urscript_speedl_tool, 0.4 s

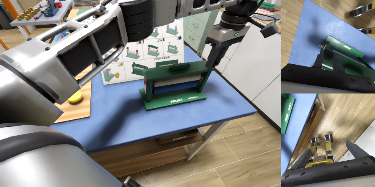R 279 149 49, 0 100 0, 85 0 -53, 110. L 256 243 376, 0 100 0, -88 0 -47, 26. Base. Head 32 47. Camera 1269, 0 73 68, 100 0 0

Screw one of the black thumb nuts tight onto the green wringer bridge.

speedl(in_tool([0.000, 0.000, 0.000, 0.00, 0.00, 0.00]), a=5) # right
rq_move(0) # right
speedl(in_tool([-0.001, -0.001, 0.000, 0.01, 0.00, 1.95]), a=5) # left
rq_move(224) # left
set_base([0.000, 0.000, 0.000])
set_head([0.00, 0.00])
